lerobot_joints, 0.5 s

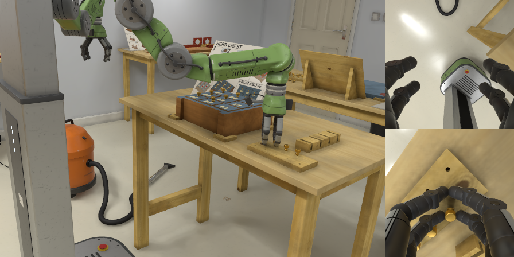R joints 31 14 13 72 138 122 62, 470 -436 37, 0 0 -100, 71 71 0, 0, tips 18 -8 147, 18 6 147, -18 15 147, -18 -14 146. L joints 52 -20 73 58 122 146 -161, 325 512 176, 0 0 -100, 64 -77 0, 83, tips 18 49 146, 18 -50 146, -18 -49 147, -18 50 147. Torso joints 810. Base. Camera -399 -1126 435, 59 74 -32, 79 -62 4
{"right_j1.pos": 31.5, "right_j2.pos": 13.8, "right_j3.pos": 13.2, "right_j4.pos": 71.5, "right_j5.pos": 137.7, "right_j6.pos": 122.0, "right_j7.pos": 61.5, "right_grip.pos": 0, "right_thumb_x.pos": 18.3, "right_thumb_y.pos": -8.1, "right_thumb_z.pos": 146.6, "right_index_x.pos": 18.4, "right_index_y.pos": 6.1, "right_index_z.pos": 146.6, "right_middle_x.pos": -18.4, "right_middle_y.pos": 15.5, "right_middle_z.pos": 146.6, "right_ring_x.pos": -18.4, "right_ring_y.pos": -14.1, "right_ring_z.pos": 146.4, "left_j1.pos": 52.3, "left_j2.pos": -19.5, "left_j3.pos": 73.1, "left_j4.pos": 58.3, "left_j5.pos": 121.7, "left_j6.pos": 145.9, "left_j7.pos": -160.8, "left_grip.pos": 66, "left_thumb_x.pos": 18.5, "left_thumb_y.pos": 49.4, "left_thumb_z.pos": 146.4, "left_index_x.pos": 18.4, "left_index_y.pos": -49.6, "left_index_z.pos": 146.1, "left_middle_x.pos": -18.4, "left_middle_y.pos": -49.2, "left_middle_z.pos": 146.8, "left_ring_x.pos": -18.4, "left_ring_y.pos": 49.9, "left_ring_z.pos": 146.9, "t1.pos": 810.1, "forward.pos": 0.0, "left.pos": 0.0, "turn_left.pos": 0.0}

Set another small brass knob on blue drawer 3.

{"right_j1.pos": 31.0, "right_j2.pos": 12.2, "right_j3.pos": 17.8, "right_j4.pos": 73.9, "right_j5.pos": 132.4, "right_j6.pos": 130.6, "right_j7.pos": 56.1, "right_grip.pos": 0, "right_thumb_x.pos": 18.3, "right_thumb_y.pos": -5.3, "right_thumb_z.pos": 145.3, "right_index_x.pos": 18.4, "right_index_y.pos": 2.6, "right_index_z.pos": 144.4, "right_middle_x.pos": -18.4, "right_middle_y.pos": 9.3, "right_middle_z.pos": 145.2, "right_ring_x.pos": -18.4, "right_ring_y.pos": -8.2, "right_ring_z.pos": 144.9, "left_j1.pos": 52.4, "left_j2.pos": -19.5, "left_j3.pos": 73.1, "left_j4.pos": 58.3, "left_j5.pos": 121.7, "left_j6.pos": 145.9, "left_j7.pos": -160.8, "left_grip.pos": 66, "left_thumb_x.pos": 18.5, "left_thumb_y.pos": 50.4, "left_thumb_z.pos": 146.4, "left_index_x.pos": 18.4, "left_index_y.pos": -49.7, "left_index_z.pos": 146.0, "left_middle_x.pos": -18.4, "left_middle_y.pos": -49.7, "left_middle_z.pos": 146.0, "left_ring_x.pos": -18.4, "left_ring_y.pos": 50.5, "left_ring_z.pos": 146.9, "t1.pos": 810.1, "forward.pos": 0.0, "left.pos": 0.0, "turn_left.pos": 0.0}
